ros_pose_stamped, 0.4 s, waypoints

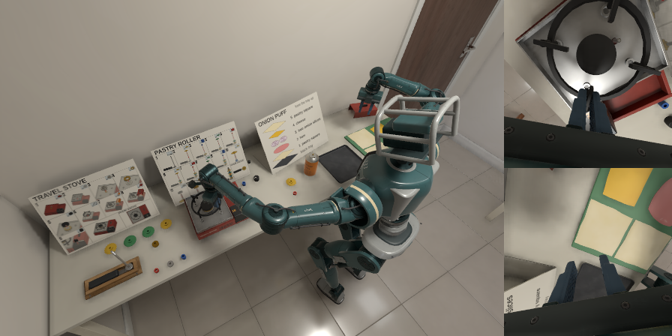R 380 -353 201, 0 0 -100, -92 -39 0, 35. L 478 564 130, 0 1 -100, 51 -86 -1, 7. Base. Camera -129 813 1101, 52 -39 -76, -64 -76 -5
right_pose: {position: {x: 0.3798, y: -0.3526, z: 0.2013}, orientation: {x: -0.833, y: 0.553, z: 0.001, w: 0.002}}
right_gripper: {position: 0.0349}
left_pose: {position: {x: 0.4782, y: 0.5635, z: 0.1300}, orientation: {x: -0.965, y: -0.264, z: 0.001, w: 0.003}}
left_gripper: {position: 0.0070}
base: {forward: 0.0000, left: 0.0000, turn_left: 0.000}

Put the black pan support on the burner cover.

right_pose: {position: {x: 0.3797, y: -0.3527, z: 0.2013}, orientation: {x: -0.833, y: 0.553, z: 0.001, w: 0.002}}
left_pose: {position: {x: 0.4773, y: 0.5638, z: 0.1221}, orientation: {x: -0.963, y: -0.268, z: 0.000, w: -0.001}}
left_gripper: {position: 0.0000}
base: {forward: 0.0000, left: -0.0001, turn_left: -0.001}
